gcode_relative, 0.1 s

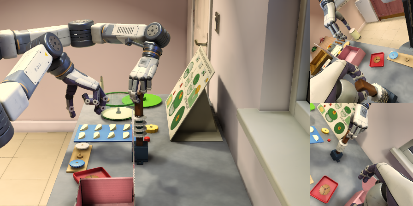R 449 -126 267, 0 0 -100, 90 43 0, 58, tips 15 10 124, 24 83 126, 7 83 125, -10 40 66, -21 39 59. L 599 101 227, 0 -1 -100, 47 88 -1, 17, tips 15 -33 123, 22 -65 125, 7 -65 124, -10 -43 56, -22 -42 51. Base. Camera 622 -1368 736, 2 94 -34, 100 -2 0

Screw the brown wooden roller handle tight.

T2 G91 G1 X0.1 Y0.4 Z0.4 A0.2 B0.1 C-6.1 S2.1
